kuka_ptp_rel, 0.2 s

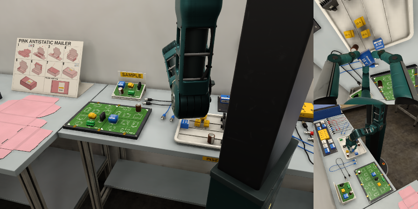R joints 41 -8 118 -40 -93 -112, 240 -238 95, 3 -6 -100, 44 90 -4, 33, tips 0 -25 152, 21 12 151, -22 13 152. Torso joints 836. Base. Camera -211 431 534, 60 -64 -49, -73 -68 -1

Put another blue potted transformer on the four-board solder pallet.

PTP_REL {A1 -10.94, A2 3.31, A3 -3.09, A4 -1.89, A5 -6.36, A6 7.93}
GRIP(18.7)
